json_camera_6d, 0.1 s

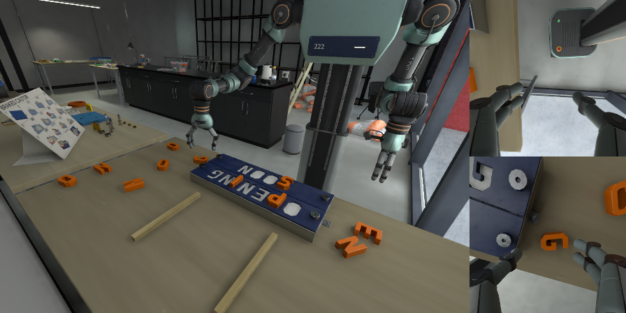R -139 -47 920, -4 88 47, -97 -14 18, 80, tips 0 -49 145, 12 48 146, -12 48 147. L 503 52 733, -3 89 46, 59 -36 72, 77, tips 0 48 145, 12 -46 147, -12 -46 146. Base. Camera 479, 3 -89 -46
{"right": {"position": [-0.139, -0.047, 0.920], "rotation": [-0.226, 0.446, -0.866, -0.973, -0.143, 0.181], "gripper": 0.080, "thumb": [0.000, -0.049, 0.145], "index": [0.012, 0.048, 0.146], "middle": [-0.012, 0.048, 0.147]}, "left": {"position": [0.503, 0.052, 0.733], "rotation": [-0.810, -0.291, 0.509, 0.585, -0.363, 0.725], "gripper": 0.077, "thumb": [0.000, 0.048, 0.145], "index": [0.012, -0.046, 0.147], "middle": [-0.012, -0.046, 0.146]}, "base": [0.000, 0.000, 0.000]}

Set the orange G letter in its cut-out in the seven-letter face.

{"right": {"position": [-0.150, -0.039, 0.942], "rotation": [-0.192, 0.450, -0.872, -0.980, -0.126, 0.151], "gripper": 0.080, "thumb": [0.000, -0.050, 0.145], "index": [0.012, 0.049, 0.146], "middle": [-0.012, 0.048, 0.147]}, "left": {"position": [0.503, 0.052, 0.732], "rotation": [-0.810, -0.291, 0.509, 0.585, -0.364, 0.724], "gripper": 0.078, "thumb": [0.000, 0.049, 0.145], "index": [0.012, -0.047, 0.146], "middle": [-0.012, -0.047, 0.146]}, "base": [0.000, 0.000, 0.000]}
